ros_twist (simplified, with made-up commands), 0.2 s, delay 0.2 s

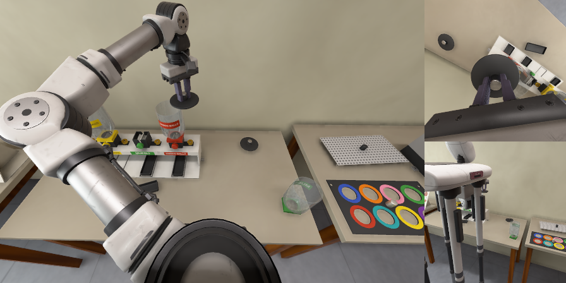R 752 106 405, 0 0 -100, -71 71 0, 23. Base. Head 1 49. Camera 248 1 730, 66 1 -75, 1 -100 0

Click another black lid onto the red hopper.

twist: {linear: {x: 0.007, y: 0.099, z: -0.050}, angular: {x: 0.00, y: 0.00, z: 0.00}}
gripper: {position: 0.013}
cmd_vel: {linear: {x: 0.000, y: 0.000}, angular: {z: 0.00}}
head: {pan: 0.00, tilt: 0.00}
